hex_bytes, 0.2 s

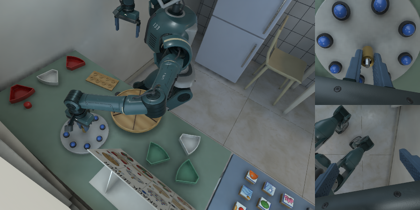R -78 629 959, 0 100 -2, -93 1 37, 110. L -227 816 448, 0 100 1, -91 -1 42, 20. Base. Camera 870, 11 79 60, 99 -14 0

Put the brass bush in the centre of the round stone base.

80080080080080080000080180083E800800800B0A800800800
